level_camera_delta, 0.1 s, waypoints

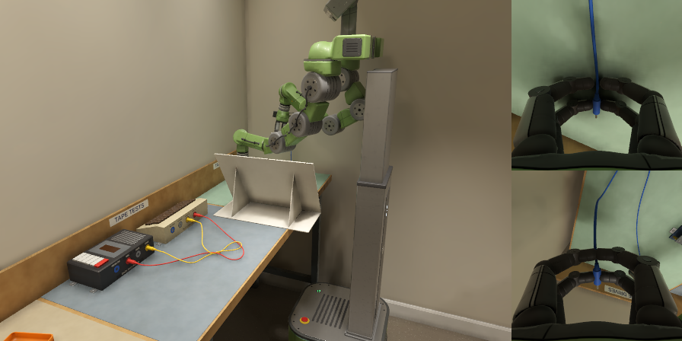R 117 441 1977, -18 98 13, -4 12 -99, 0, tips 18 -6 129, 18 5 129, -18 10 128, -18 -10 128. L -78 663 1812, 0 100 0, 24 1 -97, 7, tips 19 11 131, 18 -11 131, -18 -12 131, -18 13 131. Base. Camera 660, -1 31 95, 100 2 0

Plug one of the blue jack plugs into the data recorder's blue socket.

R499500500500499500500t500518486i500473477m500474480r500527480 L501504498499500500496t500498500i500503500m500499500r500501500 B500499500
